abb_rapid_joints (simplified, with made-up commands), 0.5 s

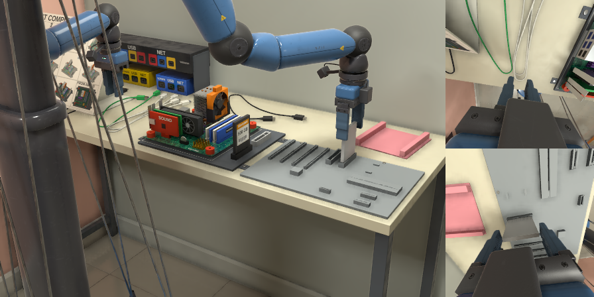R joints 33 19 71 0 -90 56, 474 -477 921, 0 -1 -100, -100 -1 0, 81. L joints 2 -14 112 0 -98 -2, 349 225 934, 0 0 -100, 0 -100 0, 26. Torso joints 845. Base. Camera -798 -1001 1489, 74 53 -42, 58 -82 -3
T_ROB_R: MoveAbsJ [33.4,19.3,71.3,-0.4,-90.4,56.3], v10, fine, tool0;
T_ROB_R: g_MoveTo 80.9;
T_ROB_L: MoveAbsJ [2.1,-13.8,112.2,0.1,-98.4,-2.1], v10, fine, tool0;
T_ROB_L: g_MoveTo 26.4;
Set_torso [845.0];
Set_base [0.0,0.0,0.0];

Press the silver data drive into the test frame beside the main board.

T_ROB_R: MoveAbsJ [33.4,19.3,71.2,-0.4,-90.4,56.3], v10, fine, tool0;
T_ROB_R: g_MoveTo 58.9;
Set_base [-0.1,-0.1,0.0];
